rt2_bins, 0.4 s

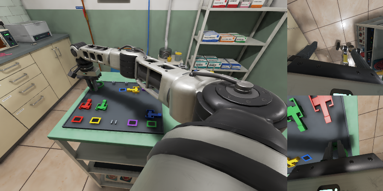R 611 -330 904, 0 -1 -100, 89 46 0, 15. L 420 358 1069, 0 0 -100, 0 -100 0, 110. Base. Head -55 40. Camera 89 -70 1281, 44 -63 -64, -82 -57 0

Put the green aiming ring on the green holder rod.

0 116 118 139 128 128 115 255 128 128 128 128 128 128 0 128 128 128 128 128
